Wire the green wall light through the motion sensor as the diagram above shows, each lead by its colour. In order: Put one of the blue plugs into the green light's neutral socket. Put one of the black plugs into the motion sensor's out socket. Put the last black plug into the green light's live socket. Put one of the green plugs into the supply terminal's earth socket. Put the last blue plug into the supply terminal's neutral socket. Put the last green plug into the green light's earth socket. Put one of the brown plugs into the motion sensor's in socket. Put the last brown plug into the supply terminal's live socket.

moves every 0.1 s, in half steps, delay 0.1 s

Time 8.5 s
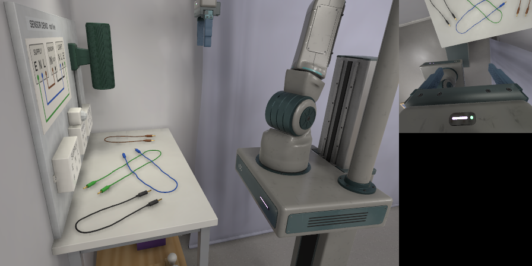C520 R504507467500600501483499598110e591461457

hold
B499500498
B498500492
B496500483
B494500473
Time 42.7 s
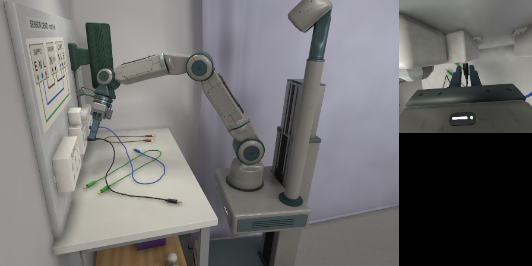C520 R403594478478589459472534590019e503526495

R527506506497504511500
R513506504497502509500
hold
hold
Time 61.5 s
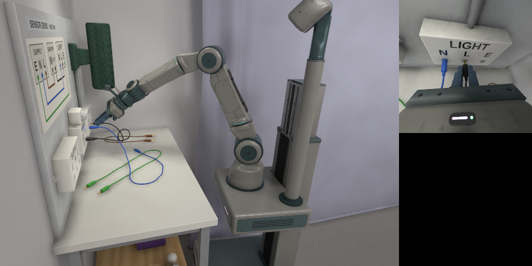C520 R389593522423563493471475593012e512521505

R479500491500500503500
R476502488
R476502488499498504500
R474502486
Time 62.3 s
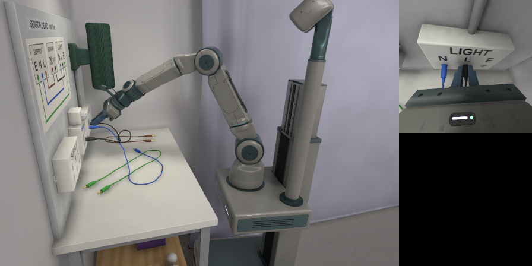C520 R386593521423563493472475593012e509522504

R489500495
R489500495
hold
R489500495
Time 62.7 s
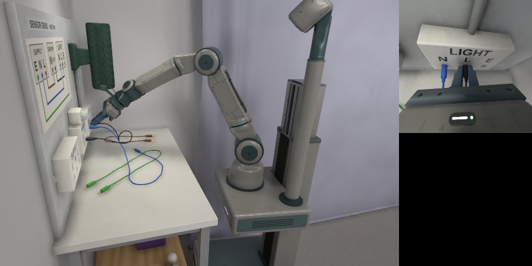C520 R386593521423563493472476593012e510522504

hold
R489500495
R491500497
R496498499
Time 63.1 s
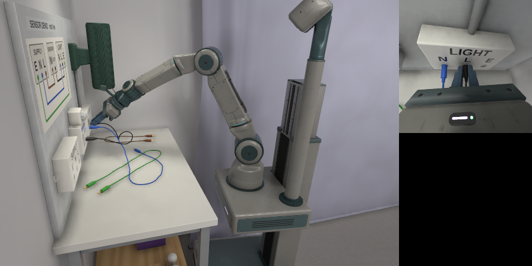C520 R386593521423563493472476593012e510522504

R499498501
R502498504
R503498506
R503498506
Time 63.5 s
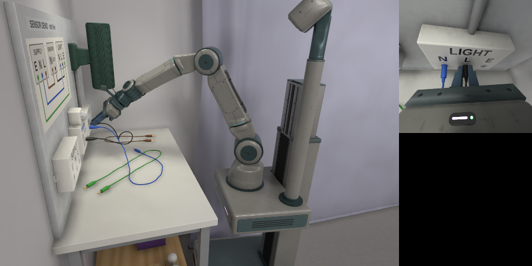C520 R386593521423563492471476593012e510522504

hold
R503498506
hold
R503498506501502501513
R502500504
R508496500500500500500
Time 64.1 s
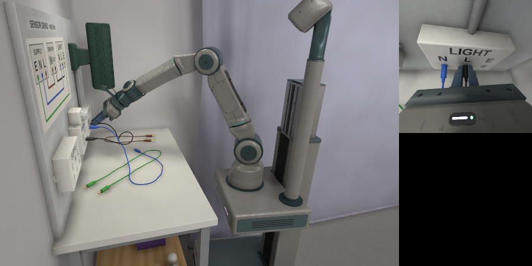C520 R386593521422563492471476593020e510522505

R521486495500496497500
R544470495500494494500
R566458486500490492500
R584458470500486486500
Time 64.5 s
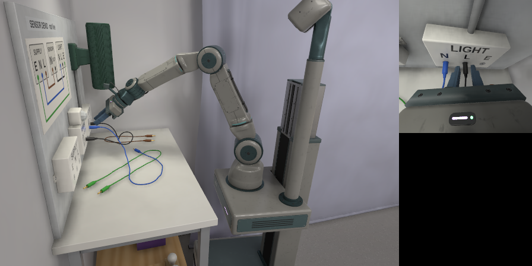C520 R390591521423564491470476592025e514520504

R598460447500482480500
R602468428499478475500
R600480410498474473500
R588496399499470475500
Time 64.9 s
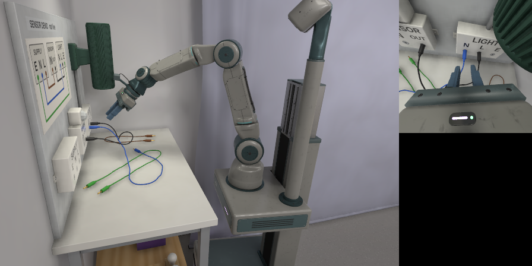C520 R408583512433572483457480588025e529514500

R572514387500466477500
R555530379498464482500
R538544376495464485500
R523554378495464487500
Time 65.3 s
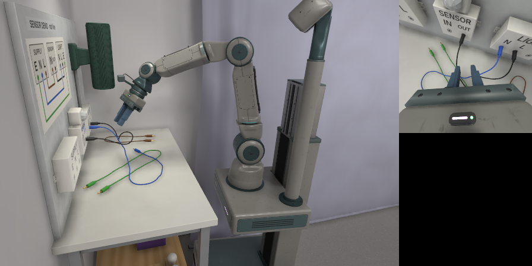C520 R423584491450581470436489576025e537513498

R510564382496466490500
R500570387493466493500
R495576395494468494500
R490576410496472496500
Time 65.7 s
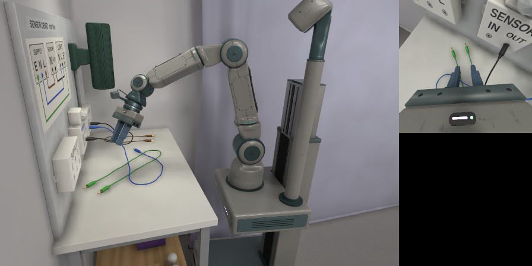C520 R426596467464583457419496559025e529514495

R489570428496478499500e434524479
R492558448497482500500
R492544465499488499500
R494530480500492500500
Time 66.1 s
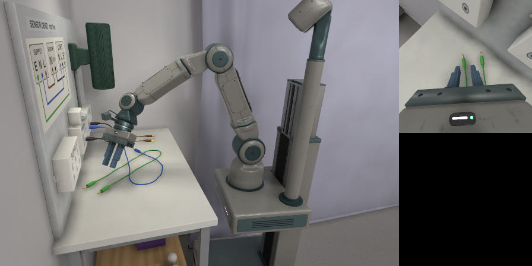C520 R424610451474582449411499545025e516519491

hold
hold
hold
R500500500
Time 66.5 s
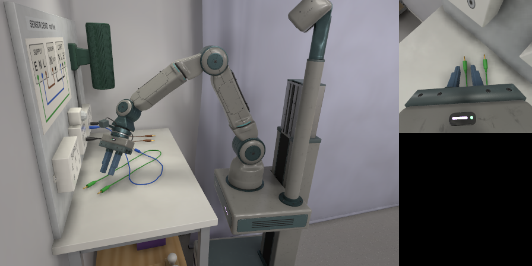C520 R424614449476582448409499542025e513520491

R500502497
R498514490499500499500
R495532482499498499500
R492550479
R491558480500498500500
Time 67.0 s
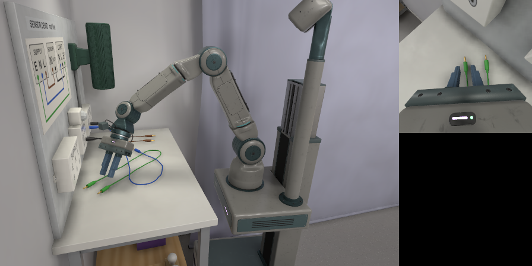C520 R423616448476582448409500542025e511522490

R495552487
R498538493
R501520499
hold
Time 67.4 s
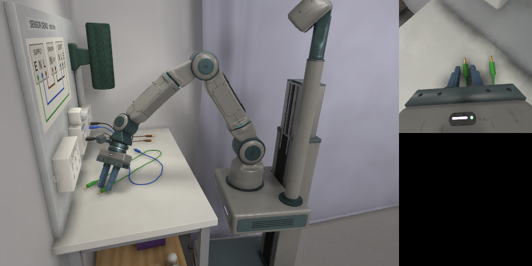C520 R422627444477582448409500541025e505525490

hold
R500506500501500499476
hold
hold
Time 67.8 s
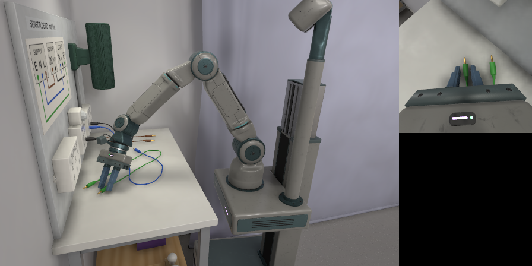C520 R422627444477582447409500541023e504525490

R499506501500500500500
R500504503
R503486508501502499500
R509462517503504497500
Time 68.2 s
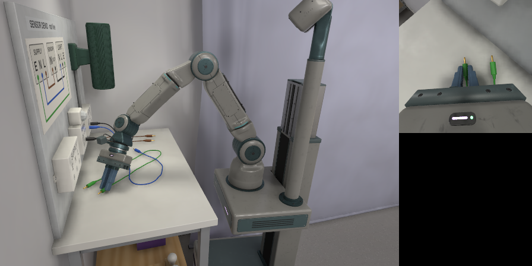C520 R422627444477582447408500540011e504525490

R520430519504510493500
R532410519505516486500
R542398502509526473500
R551396482512534464500
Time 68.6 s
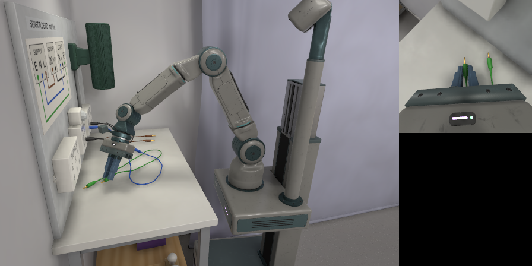C520 R426616448478584451411503546011e513520490

R556406454509542464500
R555422431505548472500
R545444416503552491500
R529464409502552510500
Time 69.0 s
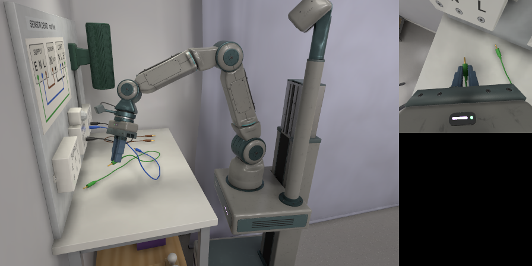C520 R436597440485591461430518569011e526516486

R512482409502550527500
R495494415504544534500
R476506421505538532500
R463514431505530527500
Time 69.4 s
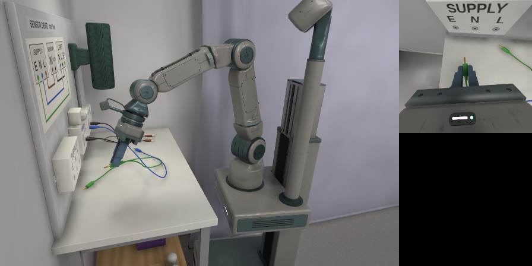C520 R439592423461588472455508589011e534514483

R459518450505522518500
R465516467502514510500
R479508488
hold
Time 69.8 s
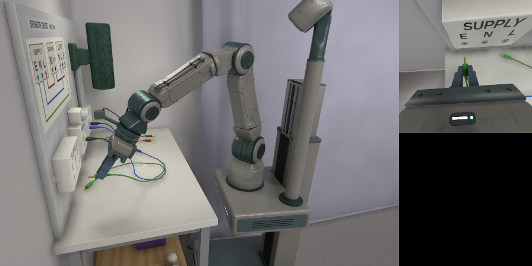C520 R433595412446582482468500595011e531517472

R500498500
hold
hold
hold
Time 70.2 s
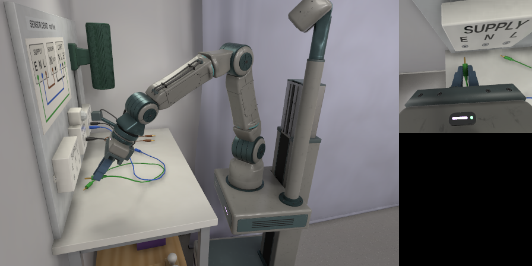C520 R431596411445582483470500595011e530518471

R490494502500502500500
R480490500
R473490499
R476494496501502501500
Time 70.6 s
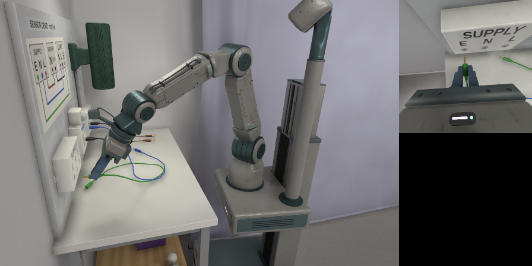C520 R429595411445582483471500596011e529518471

R480498495
R483498495
R483500498
R482500496
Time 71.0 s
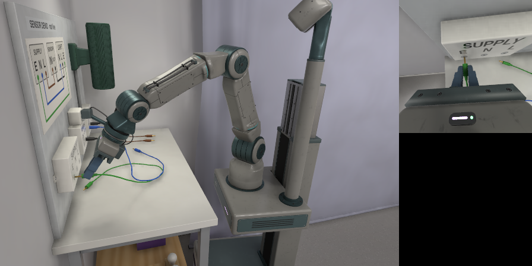C520 R425594410445582484472499596011e527520468

R479500496
R477500498
R474502498
R476502499499500504500
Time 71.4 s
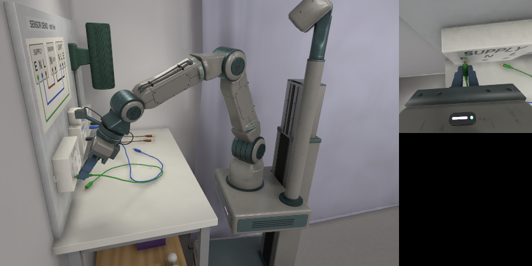C520 R422594409445582484471499596011e524521467

R472504498
R470504496
R472502498499502504500
R470502499
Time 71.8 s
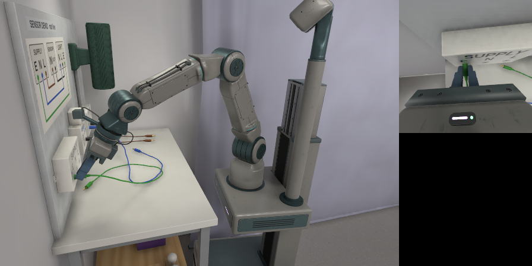C520 R421594409446582484471500596011e523522466

R479502499499502504500
R486502500
hold
R486502500
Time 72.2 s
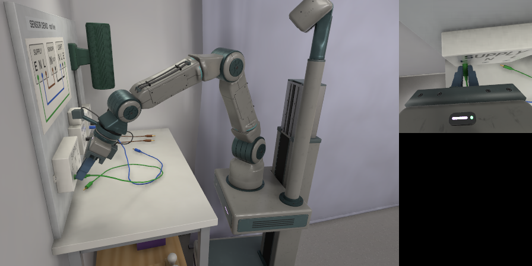C520 R421594409446582484471500596011e523522466

hold
R486502500
hold
R489500500
R492500500500500503500
R497498500
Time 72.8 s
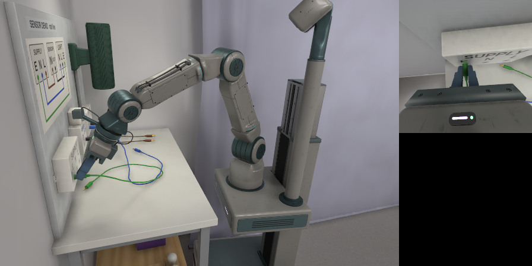C520 R421594409446582484471500596011e523522466

R500498500
R503498500
hold
R504498498
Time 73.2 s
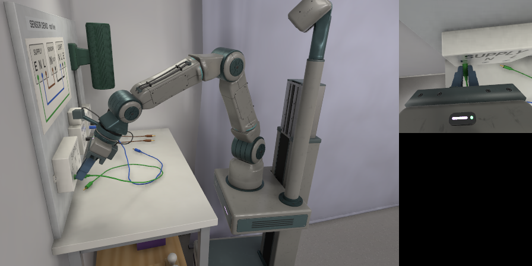C520 R421594409445582484471499596011e523521466

hold
hold
R501498499500500500514
R501496501
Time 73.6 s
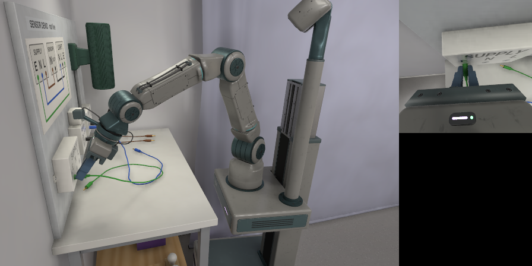C520 R421594409445582484472499596011e524521466

R513486512499504499500
R523474531499508499500
R530460562500516497500
R526458589503522494500
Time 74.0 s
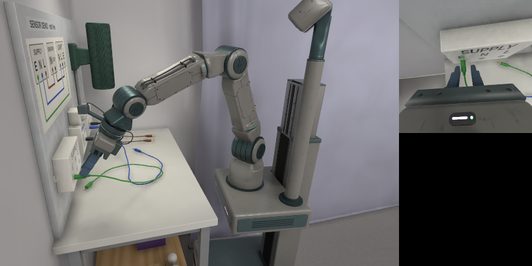C520 R424590412445582486475500597025e526520468

R520462616501528493500
R513470631501530493500
R507480643500532494500
R505488646500532494500
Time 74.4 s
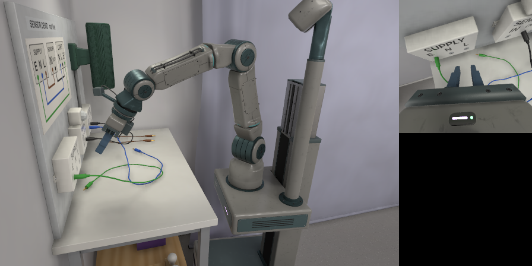C520 R428583435446584497494500600025e534515478

R506498644500532497500
R506504644500530500500
R509514641500530503500
R512522641502530504500
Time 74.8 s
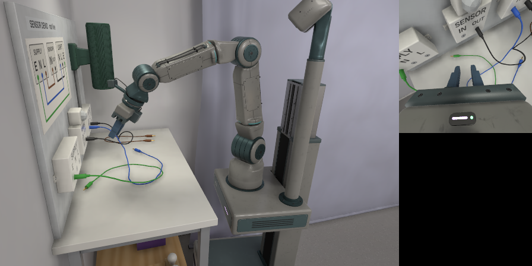C520 R429583464448585507515500599025e540512488

R514532638503528508500
R516538637504528510500
R517548633505528513500
R516556628505528513500
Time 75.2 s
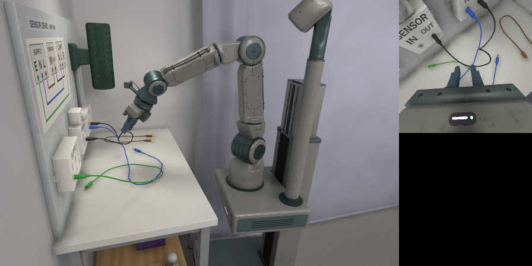C520 R432589492445582520534500594025e545511495

R515566623506526511500
R515574614506524508500
R511576593506520508500
R507570573504518507500
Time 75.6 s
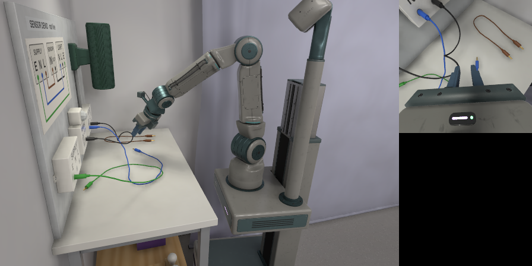C520 R434603516444576532550500587025e544511496

R502556547502514504500e454508470
R501540528501510501500e463508470
R500522511
R500508506
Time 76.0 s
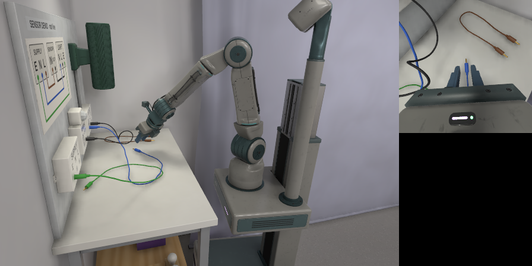C520 R435614525445574538557500582025e535513491

hold
hold
hold
R490516507
R482532513
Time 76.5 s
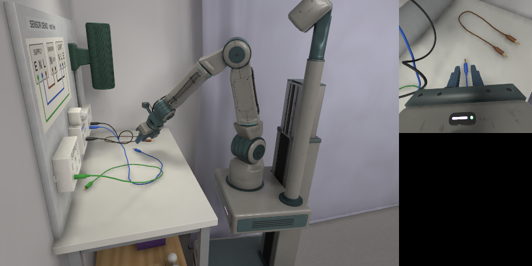C520 R435614525445574538557500582025e534513490

R476550513
R480558512499500499500e424540408
R492562509498500496500e418566360
R494538503500500500500e433584333
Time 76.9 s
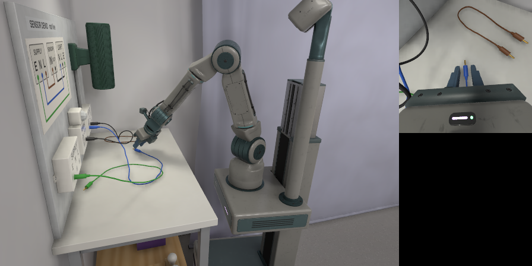C520 R431623528445575538557500582025e522518480

R499510499e463566379
Re485536441
hold
hold
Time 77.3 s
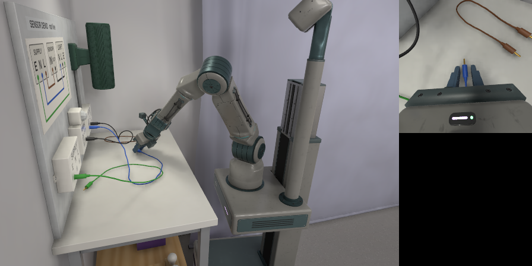C520 R431627528445575538557500582026e514530457

hold
R497504500499500501475
hold
hold
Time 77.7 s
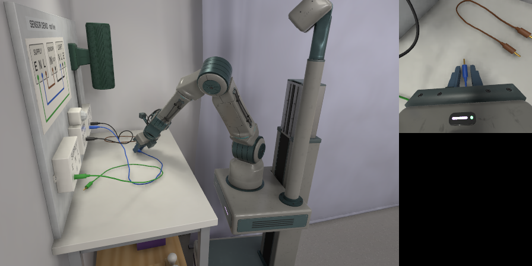C520 R431627528445574538557500582012e514530456

hold
R501496496499498499500
R511476491
R519450483496494499500e563456530
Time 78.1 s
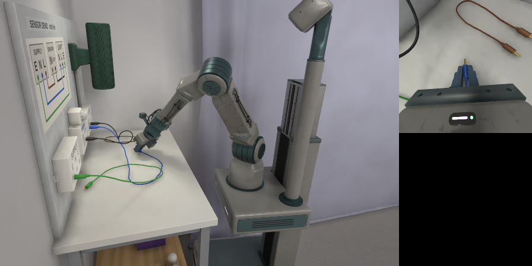C520 R431627528445575538556500583012e514530457

R526428470491490497500e572476486
R524418449486484495500e572498450
R522410425480478492500
R518412406474472489500
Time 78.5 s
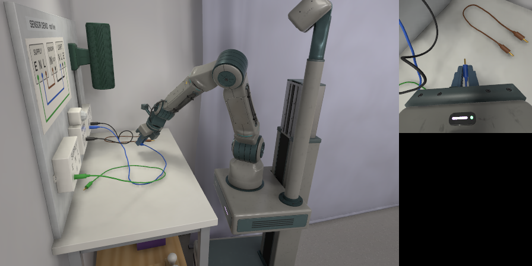C520 R435614522444577530551504586012e527525456

R512422389474468486500e559492487
R504434377476464488500e548488502
R499446368480462489500e540490505
R496458366486464492500e534496499
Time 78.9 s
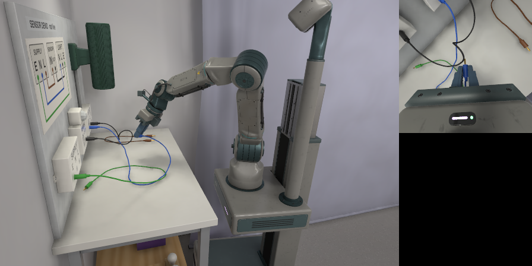C520 R438600504446584509536513592012e540524452

R496468363493466496500e534502491
R497476364501466501500e536508479
R497482364507468507500e540516469
R494490364512470514500e542522462
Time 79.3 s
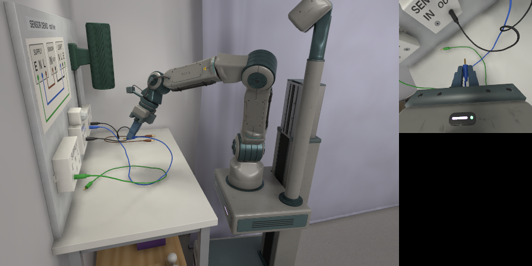C520 R437591477451586490514519597012e547524449

R493496366512472520500e543524461
R487502369513472524500e536526462
R480510373513474524500e525526466
R473516383512476522500e509524470
